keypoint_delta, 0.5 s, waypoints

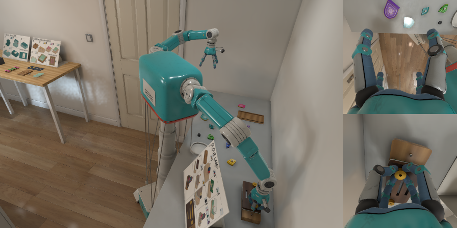R 442 996 640, 1 100 0, -68 0 73, 18, tips 0 -14 122, 16 0 123, 0 17 122, -15 0 123. L 291 619 1557, 0 100 0, 45 0 -89, 126, tips 0 73 123, 73 0 123, 0 -73 123, -73 0 123. Base. Camera 1058, 1 57 82, 100 -2 0

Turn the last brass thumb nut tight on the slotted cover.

R497499502467501506531500494t500516491i477500486m499477487r524500486 L500500500 B500500500
